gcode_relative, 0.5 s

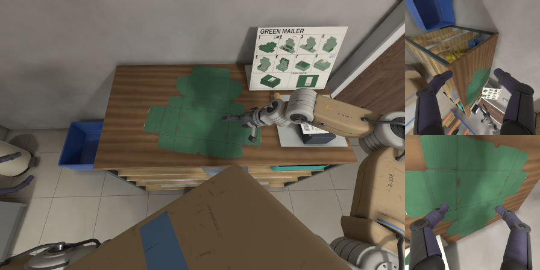R 482 -124 141, 33 42 -85, 5 89 46, 92, tips 0 -55 146, 0 53 147. L 296 637 189, 74 -34 -59, 62 0 78, 80, tips 0 50 146, 0 -47 147. Base. Camera 118 21 810, 42 -2 -91, -3 -100 0

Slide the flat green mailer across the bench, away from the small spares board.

T1 G91 G1 X88.7 Y-66.6 Z-36.3 A-11.5 B-4.2 C-2.6 S92.5
T2 G91 G1 X101.4 Y-61.4 Z-11.5 A-26.8 B2.7 C9.9 S80.6
